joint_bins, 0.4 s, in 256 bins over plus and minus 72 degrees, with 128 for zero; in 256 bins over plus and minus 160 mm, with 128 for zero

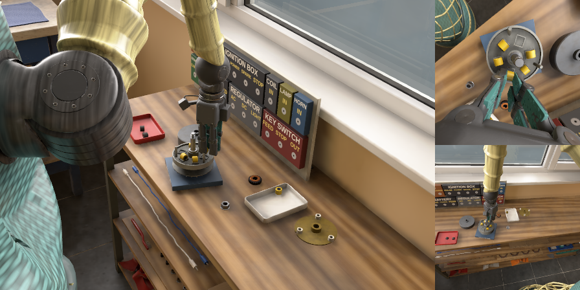R joints 124 8 -16 111 37 -16 59, 635 -403 108, 0 1 -100, 94 -34 -1, 14. Torso joints 770. Base. Camera -564 -397 898, 84 -2 -55, -1 -100 2

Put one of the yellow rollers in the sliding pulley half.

125 129 129 127 128 130 128 27 128 128 128 128
